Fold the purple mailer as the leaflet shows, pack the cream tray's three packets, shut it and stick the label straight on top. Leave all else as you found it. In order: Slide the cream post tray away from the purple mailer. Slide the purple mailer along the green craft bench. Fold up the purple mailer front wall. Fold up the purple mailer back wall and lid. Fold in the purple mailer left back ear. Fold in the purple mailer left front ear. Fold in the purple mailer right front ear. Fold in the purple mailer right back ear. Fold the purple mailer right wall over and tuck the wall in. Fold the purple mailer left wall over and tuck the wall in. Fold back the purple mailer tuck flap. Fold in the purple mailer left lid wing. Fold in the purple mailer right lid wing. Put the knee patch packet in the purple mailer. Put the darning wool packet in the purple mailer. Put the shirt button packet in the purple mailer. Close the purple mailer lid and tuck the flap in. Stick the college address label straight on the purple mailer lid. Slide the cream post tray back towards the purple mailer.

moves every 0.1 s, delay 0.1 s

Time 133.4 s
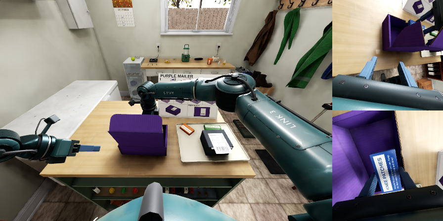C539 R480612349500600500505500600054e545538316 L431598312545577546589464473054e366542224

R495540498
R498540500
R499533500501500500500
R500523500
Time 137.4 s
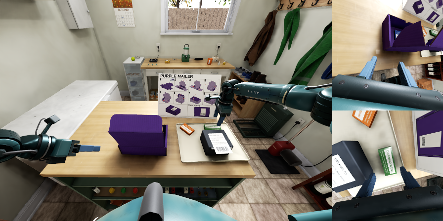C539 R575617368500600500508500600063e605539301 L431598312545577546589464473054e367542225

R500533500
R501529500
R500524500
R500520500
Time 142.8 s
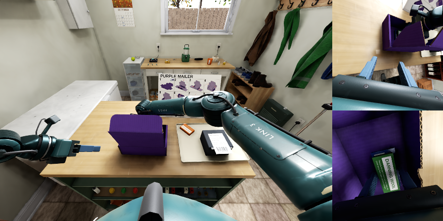C539 R477631348500600500503500600054e539550314 L431598312545577546589464473054e367542225

R500448505
R501446512
R513458518499506500500
R536479520499516500500
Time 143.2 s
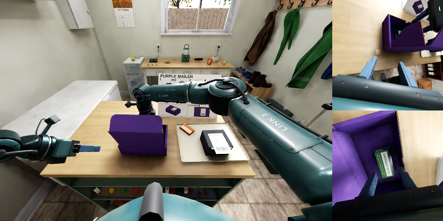C539 R478611351500600500504500600054e542540315 L431598312545577546589464473054e367542225

R557495520500524500500
R567504518500528500500
R570506516500529500500
R570507515500530500500
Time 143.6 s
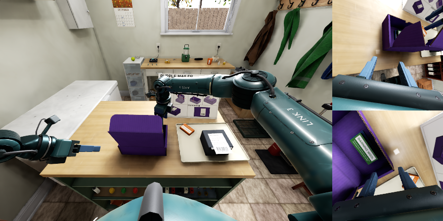C539 R501609359500600500538500592054e558536317 L431598312545577546589464473054e366542225

R571507516500530500500
R571507516500530500500e543498490
R556505512500523500500
R527502505500511500500
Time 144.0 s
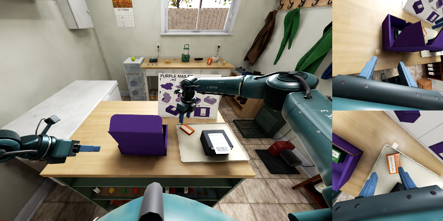C539 R531611366500600500574500567054e579535314 L431598312545577546589464473054e366542225

hold
hold
hold
hold
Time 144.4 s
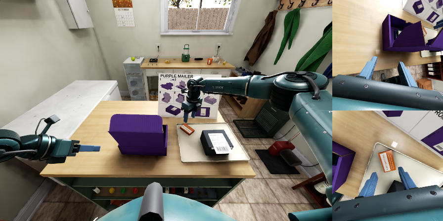C539 R535611366500600500577500564054e583535312 L431598312545577546589464473054e367542225

R499518500500499500514
R497535500500497500500
R497544500499497500500
R498539501500498500500
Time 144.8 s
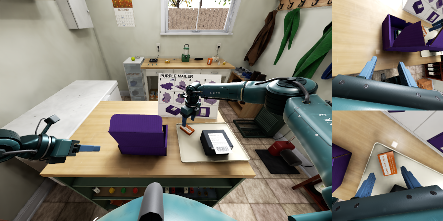C539 R534621366500600500575500566068e582539313 L431598312545577546589464473054e367542225

R500533500
R500526499
R500514500
hold
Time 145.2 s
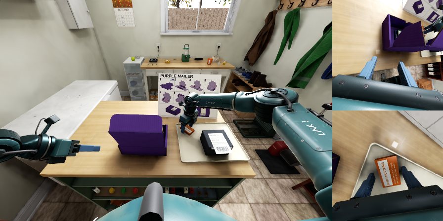C539 R534634366500600500575500566068e578547314 L431598312545577546589464473054e367542225

R500500500
hold
hold
hold
R500500500500500500470
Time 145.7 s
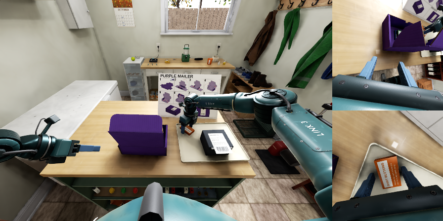C539 R534634366500600500575500566068e578548314 L431598312545577546589464473054e367542225

hold
hold
hold
hold
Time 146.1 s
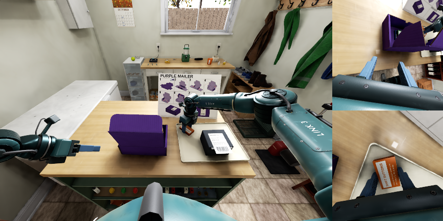C539 R534634366500600500575500566049e578548314 L431598312545577546589464473054e367542225

hold
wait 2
R500478500
R499458500500499500500
R492451498500496500500
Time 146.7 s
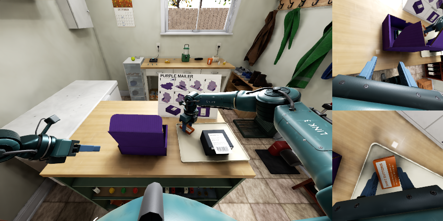C539 R534628366500600501575500566048e579546314 L431598312545577546589464473054e367542224

R482459493499490500500
R463471489499480500500e483484504
R446483485500472500500e469488507
R436488481500467499500e461494507
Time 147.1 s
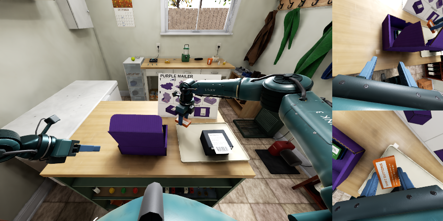C539 R523613363500600500559500581048e578537314 L431598312545577546589464473054e366542225

R436489481500467500500e458498506
R437489482500467500500
R438490483500470500500
R439496485500481500500
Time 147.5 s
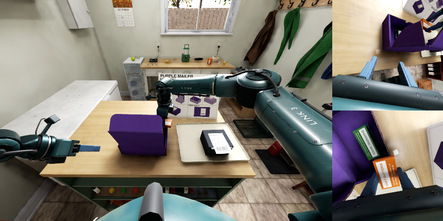C539 R496608355500600500515500599048e560535317 L431598312545577546589464473054e366542225

R445503489
R465504494
R488501498
hold
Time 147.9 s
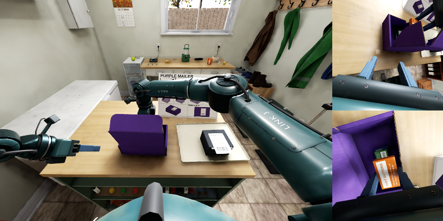C539 R477609351501600500504500600048e542538315 L431598312545577546589464473054e367542225

hold
hold
hold
R500512494
